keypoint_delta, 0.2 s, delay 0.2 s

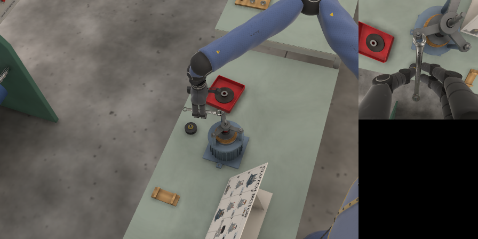R -60 1491 998, 1 100 0, -20 0 -98, 8, tips 0 -16 176, 15 15 178, -15 14 178. Base. Camera 1700, -9 84 54, 99 11 0

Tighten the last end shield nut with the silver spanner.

R508500502500500491502500507t500513494i500488495m500488495 B500500500
